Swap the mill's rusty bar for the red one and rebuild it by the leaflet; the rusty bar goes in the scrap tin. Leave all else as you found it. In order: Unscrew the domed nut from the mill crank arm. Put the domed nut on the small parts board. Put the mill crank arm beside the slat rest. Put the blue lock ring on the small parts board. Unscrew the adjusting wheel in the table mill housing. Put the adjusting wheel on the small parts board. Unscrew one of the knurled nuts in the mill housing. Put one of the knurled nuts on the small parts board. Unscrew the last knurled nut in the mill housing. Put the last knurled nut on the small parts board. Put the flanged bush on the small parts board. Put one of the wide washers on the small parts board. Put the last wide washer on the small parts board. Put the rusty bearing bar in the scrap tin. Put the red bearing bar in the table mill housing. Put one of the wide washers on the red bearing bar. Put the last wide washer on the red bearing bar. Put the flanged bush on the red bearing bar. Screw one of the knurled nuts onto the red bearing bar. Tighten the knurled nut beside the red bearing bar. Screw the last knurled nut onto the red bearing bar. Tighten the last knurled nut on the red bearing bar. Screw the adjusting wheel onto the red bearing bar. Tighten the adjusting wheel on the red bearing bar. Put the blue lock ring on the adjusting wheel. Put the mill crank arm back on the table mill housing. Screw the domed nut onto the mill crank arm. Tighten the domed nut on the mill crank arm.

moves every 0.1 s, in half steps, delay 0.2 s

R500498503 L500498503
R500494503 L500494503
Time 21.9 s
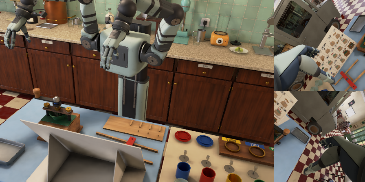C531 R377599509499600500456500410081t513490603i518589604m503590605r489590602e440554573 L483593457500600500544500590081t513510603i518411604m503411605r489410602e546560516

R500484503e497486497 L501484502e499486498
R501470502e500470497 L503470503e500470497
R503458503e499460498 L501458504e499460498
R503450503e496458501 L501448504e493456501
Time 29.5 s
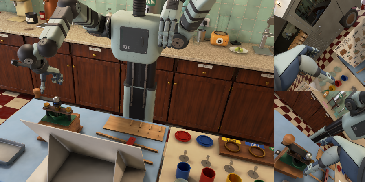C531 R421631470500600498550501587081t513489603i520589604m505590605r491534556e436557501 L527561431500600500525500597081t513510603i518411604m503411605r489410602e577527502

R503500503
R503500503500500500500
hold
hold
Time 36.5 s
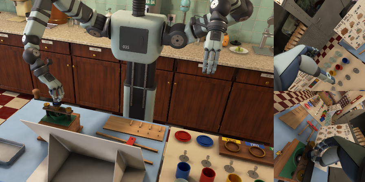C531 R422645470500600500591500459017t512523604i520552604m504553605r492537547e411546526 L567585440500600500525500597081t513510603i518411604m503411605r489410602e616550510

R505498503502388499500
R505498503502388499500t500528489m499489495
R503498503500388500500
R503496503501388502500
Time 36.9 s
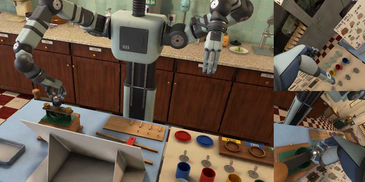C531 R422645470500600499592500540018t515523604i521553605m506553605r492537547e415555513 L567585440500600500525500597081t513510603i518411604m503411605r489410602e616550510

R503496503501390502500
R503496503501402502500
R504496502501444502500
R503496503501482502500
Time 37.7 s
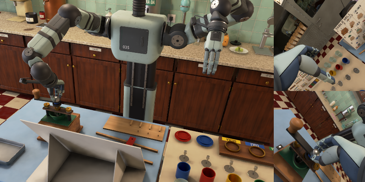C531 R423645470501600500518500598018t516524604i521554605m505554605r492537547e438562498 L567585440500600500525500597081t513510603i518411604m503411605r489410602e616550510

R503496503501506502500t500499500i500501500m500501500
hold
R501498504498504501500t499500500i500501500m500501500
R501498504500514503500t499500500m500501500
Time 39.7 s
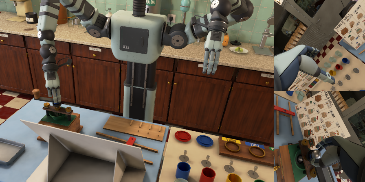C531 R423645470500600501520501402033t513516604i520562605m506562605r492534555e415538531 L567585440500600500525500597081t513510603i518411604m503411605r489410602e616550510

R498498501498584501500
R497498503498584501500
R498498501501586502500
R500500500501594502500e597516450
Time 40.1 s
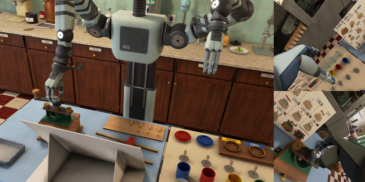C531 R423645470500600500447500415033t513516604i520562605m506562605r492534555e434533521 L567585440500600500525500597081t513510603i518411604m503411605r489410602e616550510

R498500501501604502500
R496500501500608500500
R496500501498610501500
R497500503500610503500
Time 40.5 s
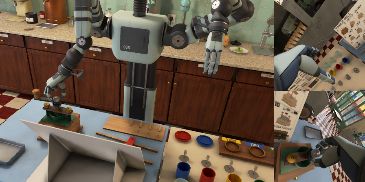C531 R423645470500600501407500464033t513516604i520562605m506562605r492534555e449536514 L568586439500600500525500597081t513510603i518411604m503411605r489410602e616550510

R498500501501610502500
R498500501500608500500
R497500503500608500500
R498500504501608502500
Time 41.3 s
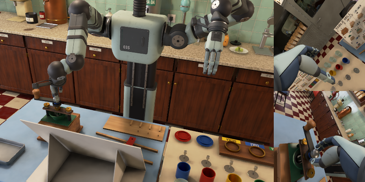C531 R423645470500600500472500596033t513516604i520562605m506562605r492534555e448558498 L567585439500600500525500597081t513510603i518411604m503411605r489410602e616550510

R500502506500606500500e417516514
R500500506500572500500
R498498504500528500500
hold
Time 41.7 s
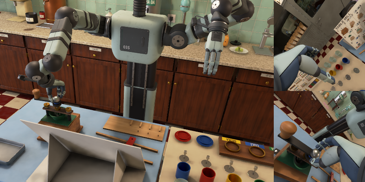C531 R423645470500600501549500587033t513516604i520562605m506562605r492534555e434565498 L567585439500600500525500597081t513510603i518411604m503411605r489410602e616550510

hold
R503500503
hold
Rt500503500i500497500m500497500
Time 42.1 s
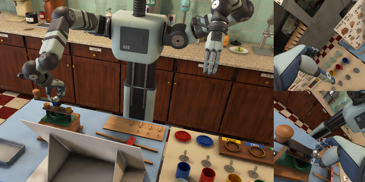C531 R423645470500600501553500584033t513516604i520562605m506562605r492534555e431566499 L568586439500600500525500597081t513510603i518411604m503411605r489410602e616550510

Rt500505500i500495500m500495500
Ri500495500m500495500
Rt500504500i500495500m500494500
Rt500504500i500495500m500494500
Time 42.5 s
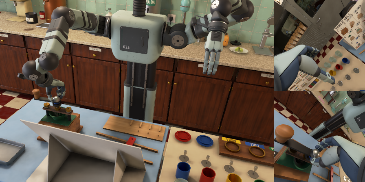C531 R423645470500600501553500585027t513519604i520559605m506559605r492534555e431566499 L567585440500600500525500597081t513510603i518411604m503411605r489410602e616550510

Rt500504500i500495500m500497500
Rt500502500i499499500m500498499
Rt500508498i499496499m500496498r500500499
Rt501514496i499494498m499493497r500500497
Rt501515495i499492497
R498500504499482498500t501516495i499490497m499491496
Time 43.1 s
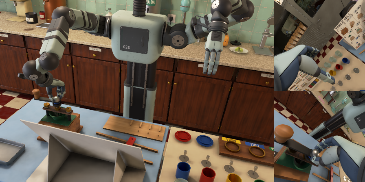C531 R423645470500600501553500585021t513522605i520556606m506555606r492534555e431566499 L567585440500600500525500597081t513510603i518411604m503411605r489410602e616550510

R498498504499440498500t501515496m500491497r500500498
R498496504500406500500t501510497i499492498m500493498r500500498
R500496503500392500500i499493498m501494498r500500498
R498496501499390498500r500500498
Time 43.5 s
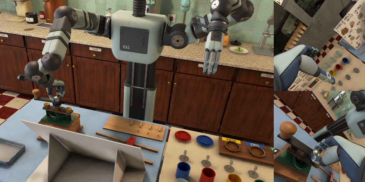C531 R423645470500600500535500594019t513524604i520556605m504554605r492534552e436564498 L567585440500600500525500597081t513510603i518411604m503411605r489410602e616550510

R497498503499390498500t500511497r500500498
R497498503499392498500t500513497i498491498m500493497r500500498
R498496501499392498500r500501498
R500496500499390498500t501514496
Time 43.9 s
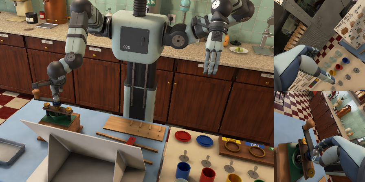C531 R423645470500600500446500584019t513523604i521556605m506554605r492534550e453552500 L568585440500600500525500597081t513510603i518411604m503411605r489410602e616550510

R500498500499390498500t501515496m499492497e519452537
R501498502499390498500i499491497r500501499
R501498502499390498500
R501498502499392498500m500492497r500501499
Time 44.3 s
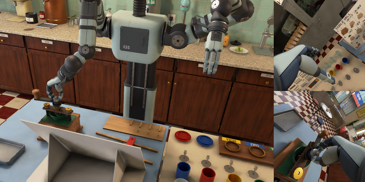C531 R423645470500600500404500527019t512523604i520555606m505554605r492535548e458543506 L567585440500600500525500597081t513510603i518411604m503411605r489410602e616550510

R503498503499392498500
R504498502499394498500
R504498502499404498500
R504498502499412496500
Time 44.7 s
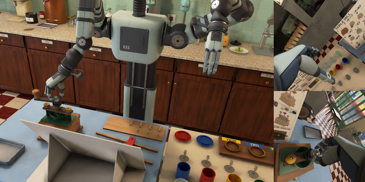C531 R423645470499600501415500447019t513524604i520556605m505554606r492536547e454535514 L567585439500600500525500597081t513510603i518411604m503411605r489410602e616550510

R505500503500414497500
R507500502500414497500
R507500502500412497500
R507500502500404497500
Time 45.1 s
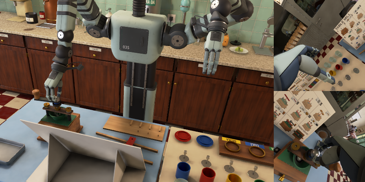C531 R422645470499600500469500405019t511524604i520556605m504555606r492536547e431533524 L567585440500600500525500597081t513510603i518411604m503411605r489410602e616550510

R507500502500394497500t504515496
R507498502500388497500
R505498503500388497500
R505500503502388499500
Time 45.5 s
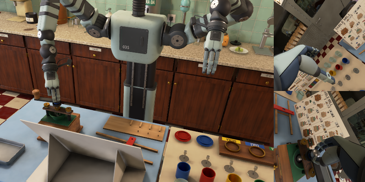C531 R422645470499600499548500412019t510522605i520554605m504554605r492536547e412541530 L567585440500600500525500597081t513510603i518411604m503411605r489410602e616550510

R505500503502388499500
R504498505502388499500
R504498505502388499500
R504500505503388500500
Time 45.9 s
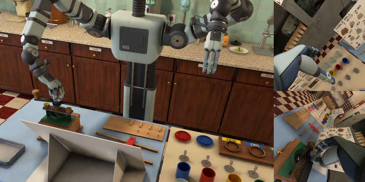C531 R422645470499600499594500467019t512522605i520554605m505552605r492536547e412547523 L567585440500600500525500597081t513510603i518411604m503411605r489410602e616550510

R502498506503388500500t501517495m500495498
R501498504500388500500
R501498504500390500500
R501498504501390502500
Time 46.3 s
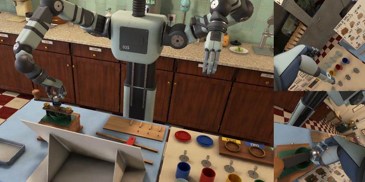C531 R423644470500600499588500548019t514521605i520554605m505552605r492536547e418557510 L567585440500600500525500597081t513510603i518411604m503411605r489410602e616550510

R500498503501398502500
R500496503501438502500
hold
Rt498516495
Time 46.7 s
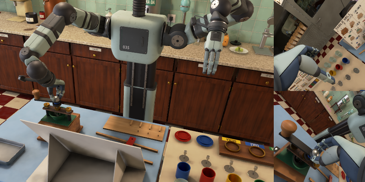C531 R423645470501600499526501596018t514522605i520555605m505552605r492536547e435562499 L567585440500600500525500597081t513510603i518411604m503411605r489410602e616550510

R498498504501500502500
hold
hold
Rt499511497i499493499m500497499
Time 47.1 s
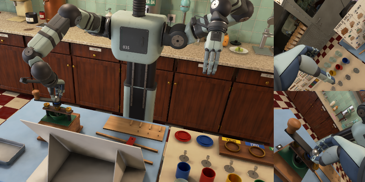C531 R423645470501600500518500598018t514523605i520555605m505552605r492536547e437563498 L567585440500600500525500597081t513510603i518411604m503411605r489410602e616550510

R500498503500504500500t500503500i500498500m500499500
R500498503500506500500t500499500i500501500m500501500
R500498503498504501500
R500498503498504501500t500499500
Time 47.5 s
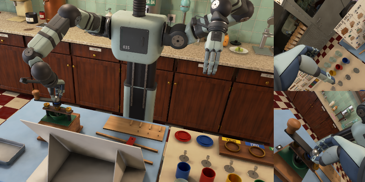C531 R423645470501600501520499598020t514522605i521556606m505553606r492536547e436563498 L567585440500600500525500597081t513510603i518411604m503411605r489410602e616550510

R500500503500512500500i500501500m500501500
R498500504500548500500t500497500i500503500m500503500
R498500504500588500500t499494500i500507500m500508500r500499503
R497500505500606500500t499496500i499505500r500498505
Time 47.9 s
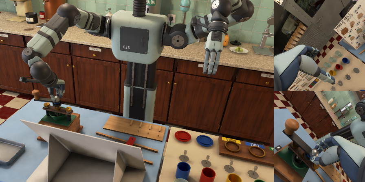C531 R423644470500600500524500597022t514521605i521557605m505554605r492536547e435562499 L568585440500600500525500597081t513510603i518411604m503411605r489410602e616550510

R497500505500608500500i499502500r500498506
R501500504500608500500r500499505
R503498503500608500500m501501500r500500504
R503498503500610500500
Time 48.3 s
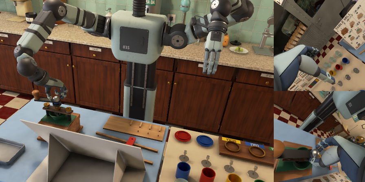C531 R423645470500600500583500556033t513516605i520563606m505561605r492534551e419559508 L567585440500600500525500597081t513510603i518411604m503411605r489410602e616550510

R501498502500610500500
R501498502500608500500
R500498503500608503500
R500498503500608503500
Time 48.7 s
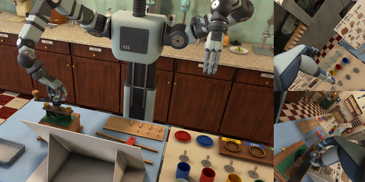C531 R423645470500600500594500466033t513516605i520562606m506562605r492534555e412547524 L567585440500600500525500597081t513510603i518411604m503411605r489410602e616550510

R500498500498608501500e512464532
R500498500500608500500
R498498501501606502500
R498500501500598503500e557474480
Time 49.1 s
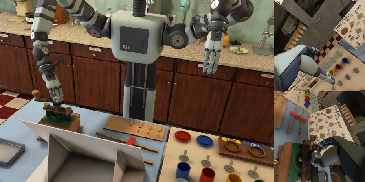C531 R423645470500600500539500408033t513516605i520562606m506562605r492534555e415538531 L567585440500600500525500597081t513510603i518411604m503411605r489410602e616550510

R500498500498588501500e551486474
R500498500498584501500
R498498501501584502500e603494444
R498498501501586502500
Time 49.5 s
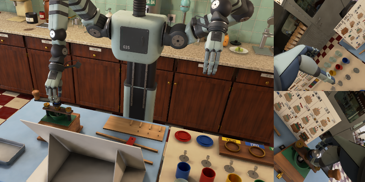C531 R423645470500600500477500403033t513516605i520562606m506562605r492534555e424534527 L567585440500600500525500597081t513510603i518411604m503411605r489410602e616550510

R498498501501594502500
R498500501498604501500
R497500500498608501500
R497500500501610502500
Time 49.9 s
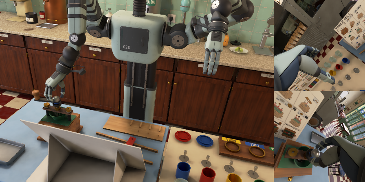C531 R423644470500600501422501438033t513516605i520562606m506562605r492534555e445534516 L568585440500600500525500597081t513510603i518411604m503411605r489410602e616550510

R496500501501610502500
R497500503500610503500
R497500503498608501500
R498500504500608500500
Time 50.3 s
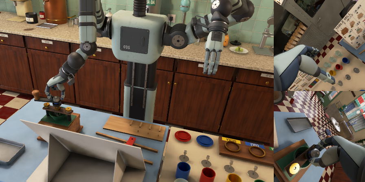C531 R423644470500600500403500525033t513516605i520562606m506562605r492534555e454545505 L567585440500600500525500597081t513510603i518411604m503411605r489410602e616550510

R498500504500608500500
R498500504501608502500
R498500504500608500500
R500500503500608500500
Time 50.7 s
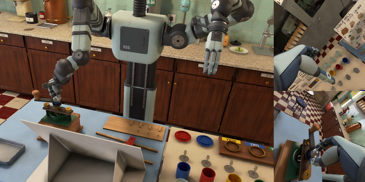C531 R423644470500600500445500583033t513516605i520562606m506562605r492534555e450554500 L567585440500600500525500597081t513510603i518411604m503411605r489410602e616550510

R498500504500608500500e438544496
R500502506498604501500e414520514
R498500507500570500500
R500498506500528500500
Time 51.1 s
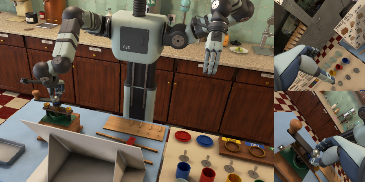C531 R423644470500600500524500597033t513516605i520562606m506562605r492534555e439565496 L567585439500600500525500597081t513510603i518411604m503411605r489410602e616550510

hold
hold
R500500503
hold
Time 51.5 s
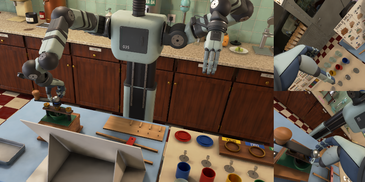C531 R423644470499600500554500584033t513516605i520562606m506562605r492534555e431566499 L567585440500600500525500597081t513510603i518411604m503411605r489410602e616550510

Rt500504500i500496500m500497500
Rt500507500i500494500m500494500
hold
Rt499506500i500494500m500494500
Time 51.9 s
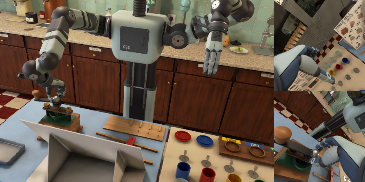C531 R423644470499600500553500585032t513517605i520561606m506562605r492534555e431566499 L567585439500600500525500597081t513510603i518411604m503411605r489410602e616550510

Rt499501500i500494500m500494500
Ri500498500m500497500
Rt500508498i500497499m499497499
Rt501515496i499495498m499495497r500500498
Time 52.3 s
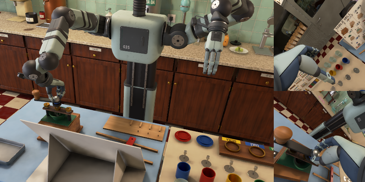C531 R423644470499600500553500585022t513521605i520555606m506556606r492534555e430566499 L567585440500600500525500597081t513510603i518411604m503411605r489410602e616550510

Rt501520494i499492497m499493496
Rt501518494r500500497
R501498504499484498500i499491498m500492497
R501498504499440498500r500500498
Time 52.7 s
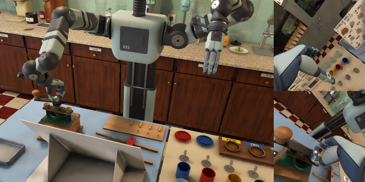C531 R423645470499600500553500585019t513523605i520555605m505555605r492534554e430566499 L567585439500600500525500597081t513510603i518411604m503411605r489410602e616550510

R503498503500404500500r500500498
R503496503502392499500
R500496503502390499500t500517495i498491497r500500498
R500498503499390498500e567450519
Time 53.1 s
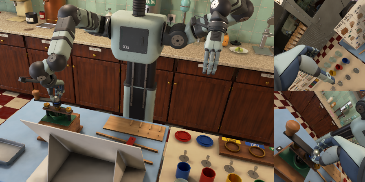C531 R423645470500600500516500599019t514523604i520554606m505555605r492534551e440562497 L567585440500600500525500597081t513510603i518411604m503411605r489410602e616550510

R500498503499390498500r500500498
R501496504499390498500
R501498504499390498500e526450533
R500498503500390497500t499517495r500501499e506454534
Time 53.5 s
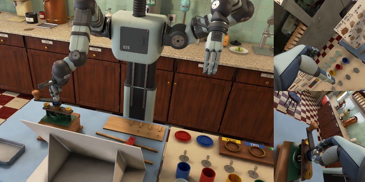C531 R423645470500600500430500571019t514523605i520554606m505555605r492534549e457549503 L567585440500600500525500597081t513510603i518411604m503411605r489410602e616550510

R500498503500390497500
R501498504499390498500
R501498504499390498500
R501498504499390498500r500501499
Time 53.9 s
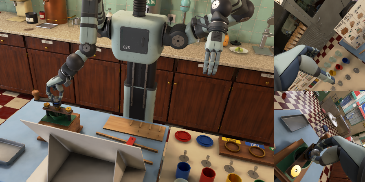C531 R423645470500600501400500506019t514523605i520554606m505555605r492535548e458541508 L567585440500600500525500597081t513510603i518411604m503411605r489410602e616550510

R501498504499394498500
R501498504497404497500
R503498503497412497500
R503500503499414498500
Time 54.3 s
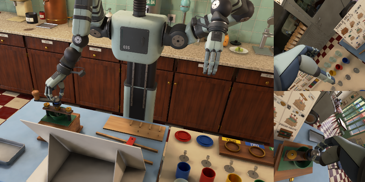C531 R423645470499600501434500425019t513524604i520555606m505556605r492536547e444533519 L567585439500600500525500597081t513510603i518411604m503411605r489410602e616550510

R503498503499414498500
R503498503500412497500
R503500500500404497500
R503500500499394498500
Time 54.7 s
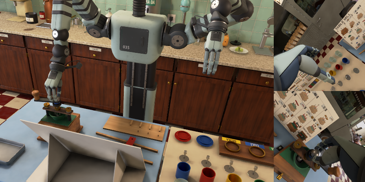C531 R423644470500600500484500401019t512524604i520555605m505556606r492536547e425534527 L567585440500600500525500597081t513510603i518411604m503411605r489410602e616550510

R503498500497390500500
R503498500499388498500
R504498499500388500500
R504498499500388500500
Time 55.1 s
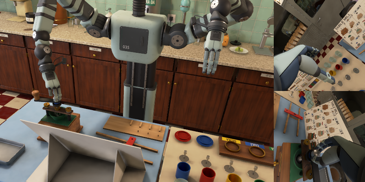C531 R422644470500600500557500418019t512523605i520553605m505555605r492536547e412541530 L567585440500600500525500597081t513510603i518411604m503411605r489410602e616550510

R506498500499390498500
R506498500499390498500
R506498500500388500500
R506498500500388500500
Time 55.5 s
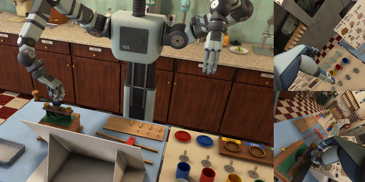C531 R422644470500600500599500487019t513522605i520553605m505554605r492536547e412550520 L567585440500600500525500597081t513510603i518411604m503411605r489410602e616550510

R506498500500390500500
R506498500500390500500
R506498500500390500500
R506498500500400500500
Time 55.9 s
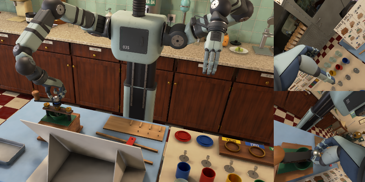C531 R422644470500600500569500573019t513522605i520553605m505554605r492536547e424561504 L567585440500600500525500597081t513510603i518411604m503411605r489410602e616550510

R506496500500440500500
hold
hold
hold
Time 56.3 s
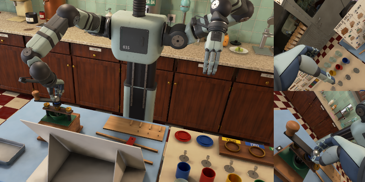C531 R422644470500600501519499598019t514523605i520554605m505554605r492536547e436563498 L567585439500600500525500597081t513510603i518411604m503411605r489410602e616550510

R505498503t500512497i499494498m500495498
R505498503498504501500t500504499i500498499m500498499
R505498503498506501500t500499500i500501500m500501500
R504498502500506500500
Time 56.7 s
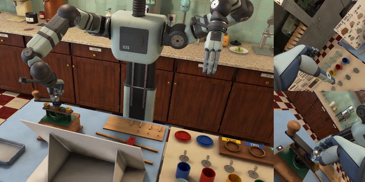C531 R422644470500600500518500598019t514523605i520554605m505555605r492536547e437563498 L567585440500600500525500597081t513510603i518411604m503411605r489410602e616550510

R503498503500506500500t499499500i500501500m500501500
R501500504500512500500m500501500
R500500503500548500500t499497500i500503500m500504500
R500502503500588500500t499494500i499507500m500506500r500499503
